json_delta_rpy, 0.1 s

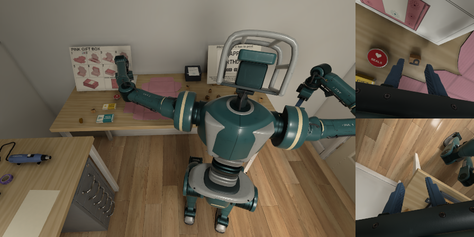R 341 -359 147, 1 0 -100, -86 50 0, 42. L 384 691 53, -1 0 -100, 48 -88 -1, 42. Base. Camera -510 112 801, 67 16 -72, 23 -97 -1

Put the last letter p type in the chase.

{"left": {"position": {"x": 0.9, "y": 0.2, "z": -7.0}, "rotation": {"roll": 0.0, "pitch": 0.0, "yaw": 0.5}, "grip": 0.35}}
